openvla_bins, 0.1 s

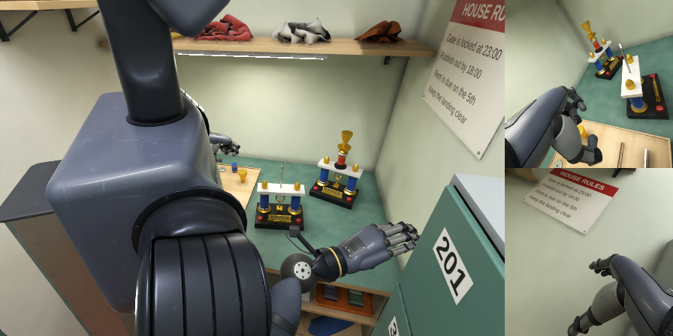R 299 175 570, 82 32 48, 51 -79 -35, 96, tips 15 -12 123, 21 106 124, 4 106 125, -13 107 122, -28 104 102. L -100 -34 1059, 21 83 51, -89 38 -26, 28, tips 16 -17 107, 16 -77 107, 6 -44 74, -10 -40 66, -22 -39 59. Base. Camera 1602, -1 -83 -55

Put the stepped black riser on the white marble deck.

128 128 128 128 128 128 255 128 128 128 128 128 128 128 128 128 128 128 128 128 128 128 118 131 134 126 117 118 75 128 128 128 128 128 128 128 128 128 128 128 128 128 128 128 128 128 128
